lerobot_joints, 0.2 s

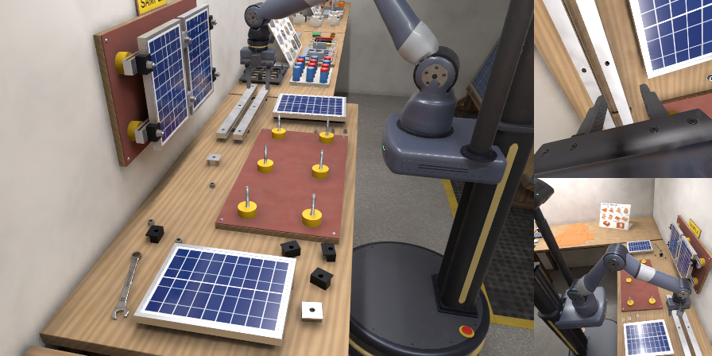R joints 12 48 65 0 66 -103, 598 -117 127, 1 0 -100, -100 -2 -1, 54. Torso joints 533. Base. Camera 292 1242 604, 17 -84 -52, -98 -20 1
{"j1.pos": 12.3, "j2.pos": 48.3, "j3.pos": 65.3, "j4.pos": 0.2, "j5.pos": 66.1, "j6.pos": -103.4, "grip.pos": 49, "t1.pos": 532.5, "forward.pos": 0.0, "left.pos": 0.0, "turn_left.pos": 0.0}

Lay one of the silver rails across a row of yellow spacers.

{"j1.pos": 12.3, "j2.pos": 48.3, "j3.pos": 65.3, "j4.pos": 0.2, "j5.pos": 66.1, "j6.pos": -103.4, "grip.pos": 49, "t1.pos": 532.5, "forward.pos": 1.0, "left.pos": -26.3, "turn_left.pos": -0.1}
